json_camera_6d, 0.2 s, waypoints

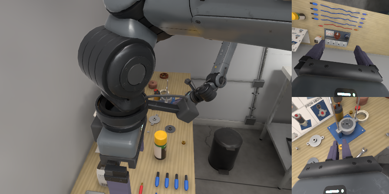R 172 33 1153, -60 26 76, 59 -51 63, 15. L -28 125 363, 3 80 60, -17 60 -78, 94. Base. Camera 797, -3 -80 -60
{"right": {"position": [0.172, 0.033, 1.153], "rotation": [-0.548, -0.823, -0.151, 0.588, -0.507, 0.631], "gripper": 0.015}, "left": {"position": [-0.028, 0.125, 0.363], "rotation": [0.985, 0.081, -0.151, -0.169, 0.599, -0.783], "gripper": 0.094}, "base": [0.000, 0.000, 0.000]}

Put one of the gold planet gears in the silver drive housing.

{"right": {"position": [0.172, -0.008, 1.152], "rotation": [-0.507, -0.854, -0.115, 0.656, -0.469, 0.591], "gripper": 0.000}, "left": {"position": [-0.028, 0.125, 0.363], "rotation": [0.985, 0.081, -0.151, -0.169, 0.599, -0.783], "gripper": 0.094}, "base": [0.000, 0.000, 0.000]}
